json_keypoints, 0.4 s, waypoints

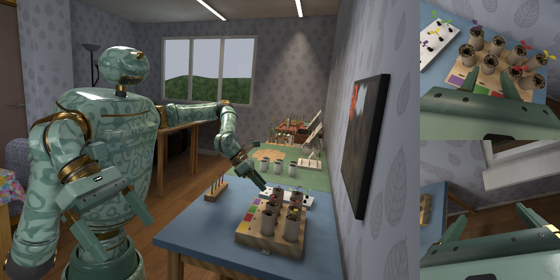R 455 -408 242, 71 1 -70, 0 -100 -1, 110. L 585 201 149, 70 13 -70, 19 -98 0, 48. Base. Camera 730 -740 502, -36 91 -20, 93 37 5
{"right": {"points": [369.4, -408.9, 326.1, 454.7, -343.0, 242.4, 455.0, -473.0, 241.3]}, "left": {"points": [500.9, 185.2, 233.0, 591.0, 168.0, 148.5, 578.1, 234.8, 148.6]}, "base": [0.0, 0.0, 0.000]}

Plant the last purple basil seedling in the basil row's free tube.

{"right": {"points": [369.4, -409.0, 326.3, 454.8, -343.2, 242.6, 454.9, -473.2, 241.5]}, "left": {"points": [495.5, 332.8, 189.8, 583.5, 326.3, 105.3, 574.8, 371.5, 105.3]}, "base": [0.0, -0.2, 0.000]}
